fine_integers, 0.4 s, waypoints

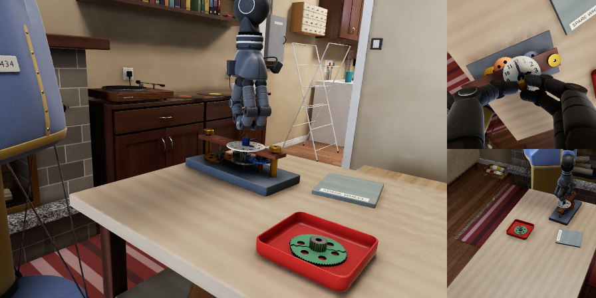R 769 -50 125, 1 0 -100, 50 -87 0, 4, tips 0 -16 158, 15 13 161, -15 8 159. Camera 845 -823 278, -15 95 -26, 98 17 4
76934,-4991,12468,30336,8047,88,402,0,-1571,15812,1517,1348,16055,-1517,815,15905

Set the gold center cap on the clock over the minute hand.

77035,-4778,11734,30340,8048,89,0,0,-1371,15812,1517,848,15755,-1517,880,15895
